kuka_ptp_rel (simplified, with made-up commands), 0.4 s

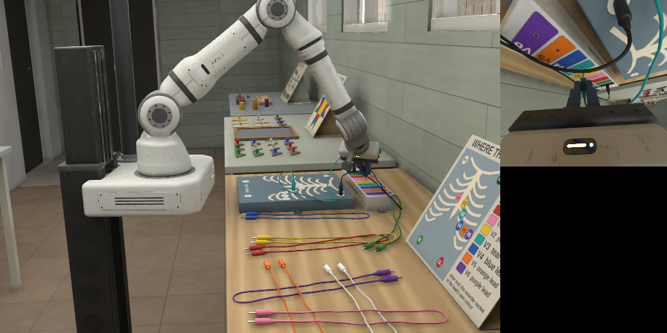R joints -9 45 107 88 36 -136, 629 219 896, 26 63 -73, -92 40 1, 10. Torso joints 542. Base. Camera 410 -1461 1312, -8 97 -23, 100 7 -3

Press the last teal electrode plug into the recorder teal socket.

PTP_REL {A1 -0.04, A2 0.19, A3 -0.09, A4 0.24, A5 -0.11, A6 -0.30}
GRIP(0.4)
